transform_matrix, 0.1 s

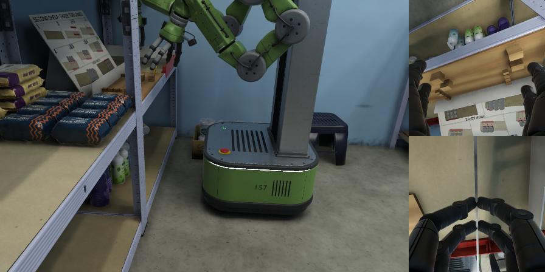R 585 -321 579, -1 1 -100, -15 -99 -1, 0, tips 19 -6 145, 18 6 145, -18 6 146, -18 -6 146. L 389 123 591, 41 -9 -91, 40 91 9, 126, tips 18 74 147, 18 -74 147, -18 -74 147, -18 74 147. Base. Camera 173 1316 817, 4 -92 -39, -100 -6 3
right matrix: 0.988 -0.153 -0.009 0.585 -0.153 -0.988 0.011 -0.321 -0.010 -0.009 -1.000 0.579; gripper: 0.000; thumb: 0.019 -0.006 0.145; index: 0.018 0.006 0.145; middle: -0.018 0.006 0.146; ring: -0.018 -0.006 0.146
left matrix: -0.820 0.400 0.409 0.389 0.398 0.913 -0.094 0.123 -0.411 0.086 -0.908 0.591; gripper: 0.126; thumb: 0.018 0.074 0.147; index: 0.018 -0.074 0.147; middle: -0.018 -0.074 0.147; ring: -0.018 0.074 0.147
base: 0.000 0.000 0.000

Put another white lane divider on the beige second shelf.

right matrix: 1.000 -0.021 -0.005 0.591 -0.021 -1.000 0.005 -0.325 -0.005 -0.004 -1.000 0.573; thumb: 0.019 0.019 0.129; index: 0.018 -0.030 0.120; middle: -0.018 -0.031 0.119; ring: -0.018 0.031 0.119
left matrix: -0.821 0.400 0.407 0.389 0.398 0.913 -0.094 0.123 -0.409 0.085 -0.908 0.591; middle: -0.018 -0.073 0.147
